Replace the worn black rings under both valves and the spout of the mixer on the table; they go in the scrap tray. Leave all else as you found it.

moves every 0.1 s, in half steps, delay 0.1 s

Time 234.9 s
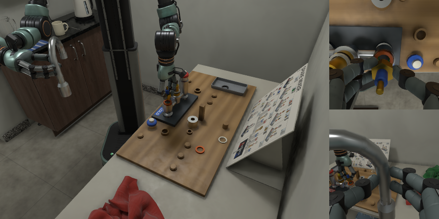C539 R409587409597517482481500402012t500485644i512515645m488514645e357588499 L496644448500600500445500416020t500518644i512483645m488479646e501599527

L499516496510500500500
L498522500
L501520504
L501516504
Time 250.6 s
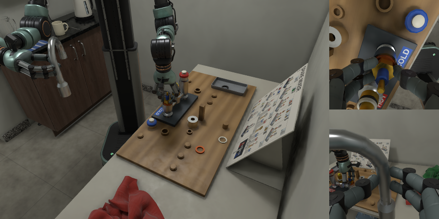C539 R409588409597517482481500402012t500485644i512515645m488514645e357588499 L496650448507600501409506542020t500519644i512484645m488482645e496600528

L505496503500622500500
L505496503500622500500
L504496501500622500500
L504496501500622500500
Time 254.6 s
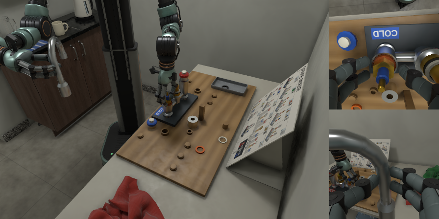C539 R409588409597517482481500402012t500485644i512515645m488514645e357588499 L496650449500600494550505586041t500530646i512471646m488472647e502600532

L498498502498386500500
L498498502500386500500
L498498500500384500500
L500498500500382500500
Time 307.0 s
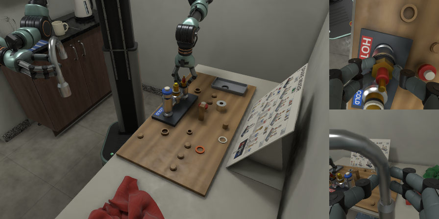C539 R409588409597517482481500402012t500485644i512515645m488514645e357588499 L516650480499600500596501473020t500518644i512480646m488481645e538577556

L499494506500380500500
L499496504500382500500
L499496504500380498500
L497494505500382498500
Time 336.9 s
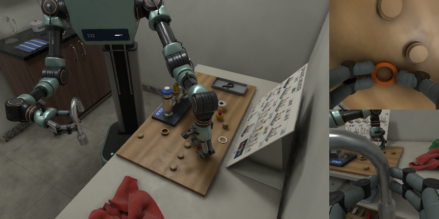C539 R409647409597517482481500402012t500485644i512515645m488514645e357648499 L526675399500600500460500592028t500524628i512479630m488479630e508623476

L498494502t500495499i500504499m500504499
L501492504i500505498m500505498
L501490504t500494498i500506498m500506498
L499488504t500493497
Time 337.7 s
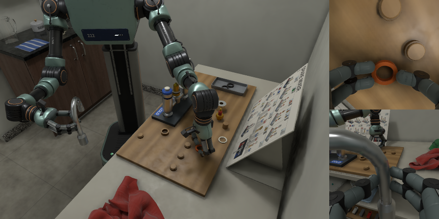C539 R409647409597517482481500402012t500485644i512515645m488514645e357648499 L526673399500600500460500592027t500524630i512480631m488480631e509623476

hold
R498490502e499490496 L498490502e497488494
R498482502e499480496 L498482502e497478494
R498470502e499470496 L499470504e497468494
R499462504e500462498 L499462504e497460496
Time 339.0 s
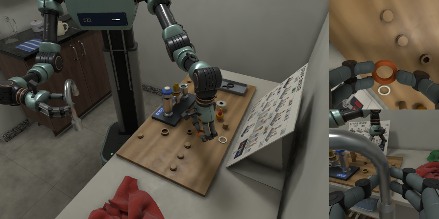C539 R409626409597517482481500402012t500485644i512515645m488514645e357629499 L526652399500600500460500592027t500524630i512480631m488480631e509604476

R499454504e499454496 L499454504e497450494
R499456504e501454496 L499454504e497452494
R498454502e499454496 L498454502e497452494
R498456502e501454496 L498456502e497452494
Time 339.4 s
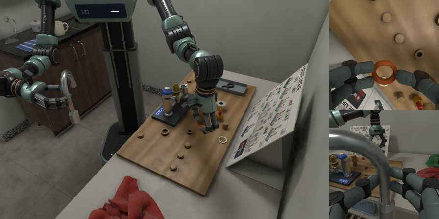C539 R409617409597517482481500402012t500485644i512515645m488514645e357620499 L526642399500600500460500592027t500524630i512480631m488480631e509595476

R498454502e501454496 L498456502e497452494
R499456504e501456496 L499456504e497452494
R498452502e501454496 L499452504e497450494
R498454502e501454496 L499452504e497450494
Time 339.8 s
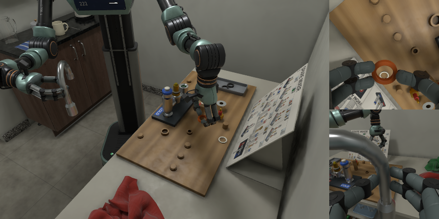C539 R409607409597517482481500402012t500485644i512515645m488514645e357611499 L526633398500600500460500592027t500524630i512480631m488480631e509586476

R498456502e501454496 L499456504e497452494
R499456504e501454496 L499456504e497452494
R499454504e501454496 L499454504e497450494
R499454504e501454496 L499454504e497450494
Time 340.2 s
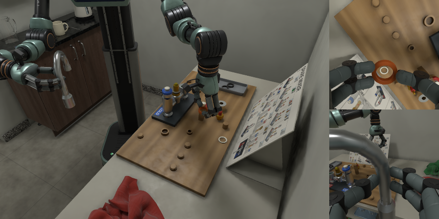C539 R409598409597517482481500402012t500485644i512515645m488514645e357601499 L526624398500600500460500592027t500524630i512480631m488480631e509576476

R498452502e501452494 L499452504e497450494
R498458502e501454496 L499458504e497452494
R498464502e501454496 L499464504e495452495
R499474504e502464498 L499474504e495462495
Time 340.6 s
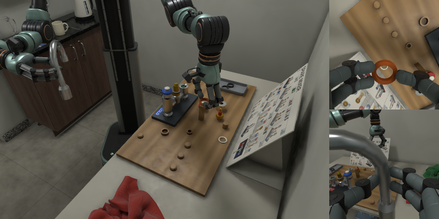C539 R409589409597517482481500402012t500485644i512515645m488514645e357592499 L526615399500600500460500592027t500524630i512480631m488480631e509567476

R501484504e501480496 Le495478495
R500494502 L497494505
hold
L498494502
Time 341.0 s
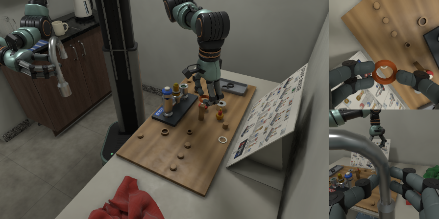C539 R409588409597517482481500402012t500485644i512515645m488514645e357588499 L526613399500600500460500592027t500524630i512480631m488480631e508563477

hold
hold
L497500529500494500500
L491506556500488500500
L489516581500484500500
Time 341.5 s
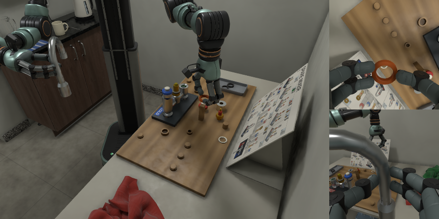C539 R409587409597517482481500402012t500485644i512515645m488514645e357588499 L526613400500600500458500591027t500524630i512480631m488480631e509565478

L488524595500480500500
L485532602500478500500
L485536604500478500500
L485538602502480500500
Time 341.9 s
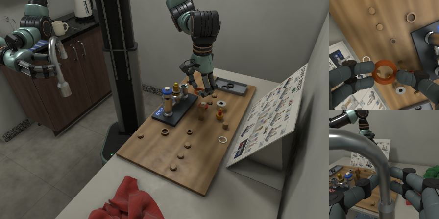C539 R409587409597517482481500402012t500485644i512515645m488514645e357588499 L524619418501600500446501584027t500524630i512480631m488480631e516580496

L485540602502480502500
L485538600500478502500i500508496
L485538602500478500500
R499496504 L485538602500478500500
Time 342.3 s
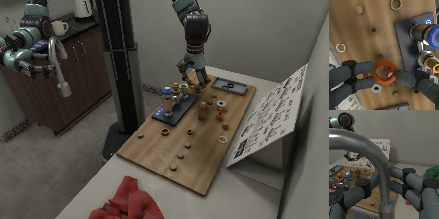C539 R409587409597517482481500402012t500485644i512515645m488514645e357588499 L521628439501600500434500575027t500524630i512480631m488480631e525586518

L486538598500480502500
L486540596500480502500
L486546596500480500500
L487552591502480500500
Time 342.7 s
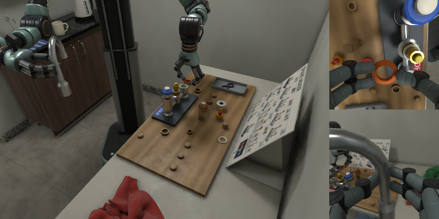C539 R409587409597517482481500402012t500485644i512515645m488514645e357588499 L518636460501600500423501564027t500524630i512480631m488480631e534583538

L488554583500482502500
L489548569500486502500
L494536550500490500500
L496520527
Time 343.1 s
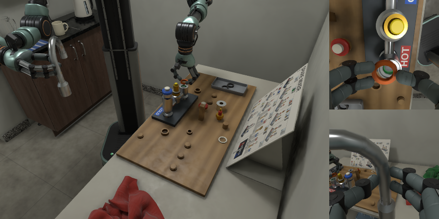C539 R409587409597517482481500402012t500485644i512515645m488514645e357587499 L516648477500600500416500554027t500524630i512480631m488480631e537579553

L498506511
hold
hold
hold
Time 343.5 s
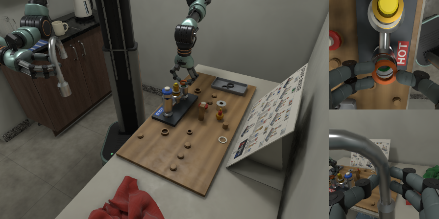C539 R409587409597517482481500402012t500485644i512515645m488514645e357587499 L515651481500600500414500552027t500524630i512480631m488480631e536579556

hold
L500502500502500500500
L502508500504500499500
L500516500504500499500
L498520502
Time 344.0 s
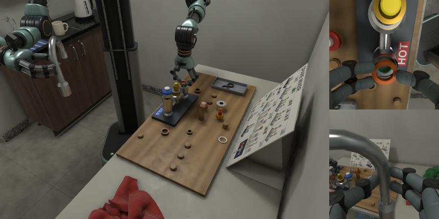C539 R409587409597517482481500402012t500485644i512515645m488514645e357587499 L516652480500600502414499552027t500524630i512480631m488480631e535580556

L498512502
hold
hold
hold
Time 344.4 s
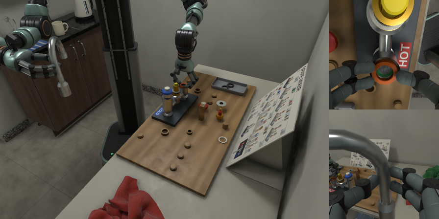C539 R409587409597517482481500402012t500485644i512515645m488514645e357587499 L516655480501600503414499552027t500524630i512480631m488480631e532582556

Lt500495498i500504498m500504499
L498496502t500500499i500501500m500501500
Lt500502500i500498500m500498500
L498494502t500503500i500497500m500497500
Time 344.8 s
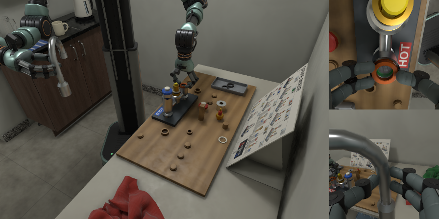C539 R409587409597517482481500402012t500485644i512515645m488514645e357588499 L515654480501600503414499552028t500525630i512480631m488480631e532582556

Lt500505500i500495500m500495500
L498494502498500500500t500507500i500491500m500491500
L498484500496500501500t500505500
L495474497m500495499
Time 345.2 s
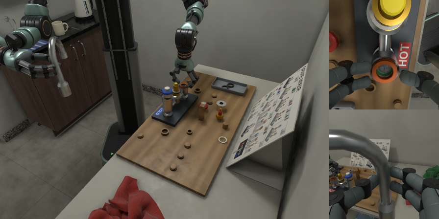C539 R409587409597517482481500402012t500485644i512515645m488514645e357588499 L515653480500600501414500552041t500531630i512473631m488472631e534581556

L484462480498500500500
L473454462
L465454447t500499500
L462462442500498500500
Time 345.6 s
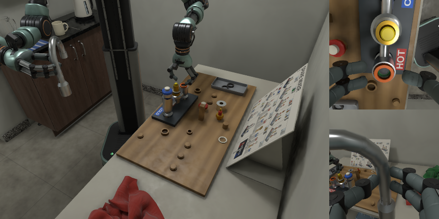C539 R409587409597517482481500402012t500485644i512515645m488514645e357587499 L512646474500600500414500552044t500532630i512470631m488470630e533583553

L467476451
L474486464
L487494484
L495496497
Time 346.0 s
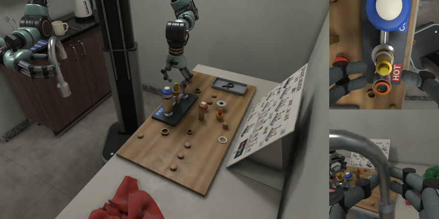C539 R409587409597517482481500402012t500485644i512515645m488514645e357588499 L505641464500600501414500551044t500531630i512470631m488470630e520592542

hold
hold
hold
hold
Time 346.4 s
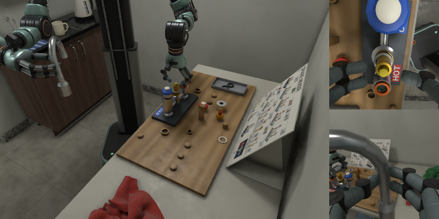C539 R409587409597517482481500402012t500485644i512515645m488514645e357588499 L505641464500600500414500551044t500531630i512470631m488470630e520592542

L500500502
L500500502
hold
L500498502
hold
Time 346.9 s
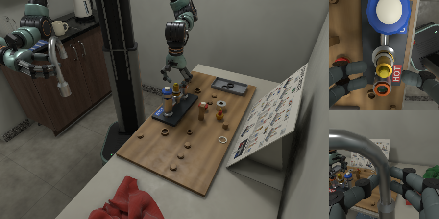C539 R409587409597517482481500402012t500485644i512515645m488514645e357588499 L506642464500600500414500551044t500531630i512470631m488470630e520592542

hold
L498520502t500499500i500501500m500501500
L499540504
L499544504
L498534502
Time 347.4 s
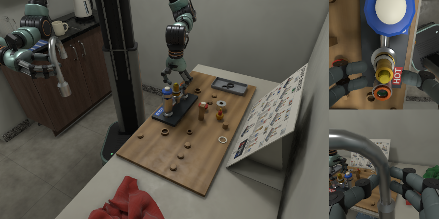C539 R409587409597517482481500402012t500485644i512515645m488514645e357588499 L506647464500600501414500551042t500530630i512471631m488471630e517594543

L498518502
L498504502
hold
hold
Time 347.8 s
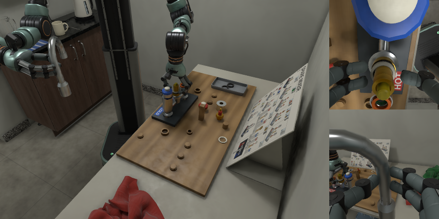C539 R409587409597517482481500402012t500485644i512515645m488514645e357588499 L505651464500600501414500551042t500530630i512471631m488471630e516595543

hold
Lt500496500i500505500m500504500
Lt500488500i500512500m500512500
Li500512500m500512500
Lt500490500i500511500m500511500
Lt500504499i500501499m500501499
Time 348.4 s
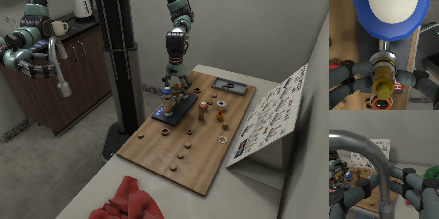C539 R409587409597517482481500402012t500485644i512515645m488514645e357588499 L505651464500600500414500551026t500522630i512479631m488479631e516595543

Lt500502498i500503498m500502498
Lt500499497i500504497m500504497
Lt500499498i500503498
Lt500496499i500505498m500505499
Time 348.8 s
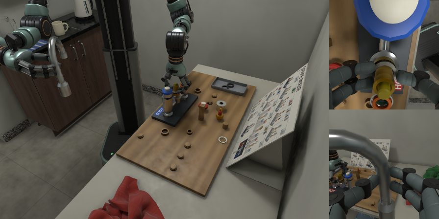C539 R409587409597517482481500402012t500485644i512515645m488514645e357588499 L506651464500600500414500551026t500524629i512481631m488480630e516595543

hold
L499496504
L499494504t500495498i500506498m500506498
L498492502t500494498
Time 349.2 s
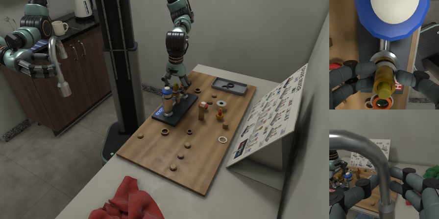C539 R409587409597517482481500402012t500485644i512515645m488514645e357588499 L506650464500600500414500551026t500524629i512481631m488481631e516595543

L498490502t500494497i500507497m500507497
L498484502
L497462505
L499442504498500500500
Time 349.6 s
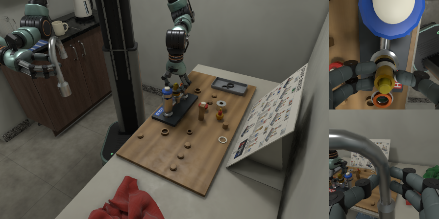C539 R409587409597517482481500402012t500485644i512515645m488514645e357588499 L506647464500600500414500551025t500524629i512482631m488481631e518594543

L504436511
L510442525
L521468541
L529500554
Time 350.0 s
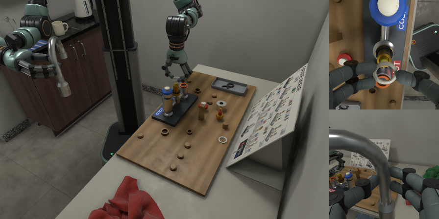C539 R409587409597517482481500402012t500485644i512515645m488514645e357588499 L508636469500600499414501551025t500524629i512482631m488481631e530586545

L532538555
L529564552
L523564541500502500500
L515548530
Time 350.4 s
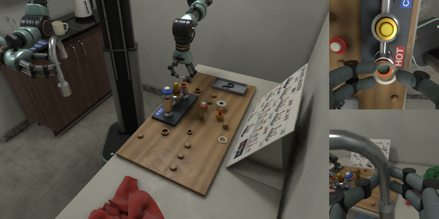C539 R409587409597517482481500402012t500485644i512515645m488514645e357588499 L514645478500600500414500551025t500524629i512482631m488481631e537579553

L507524515
L501508506
hold
hold
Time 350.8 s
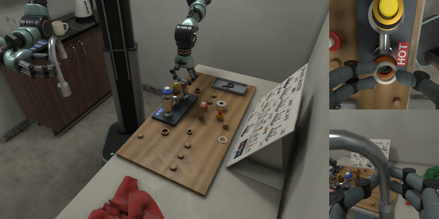C539 R409587409597517482481500402012t500485644i512515645m488514645e357587499 L515651480500600500414500552025t500524629i512482631m488481631e537578556

L500500502502500500500
L502504500502500502500
L502510500
L500514502
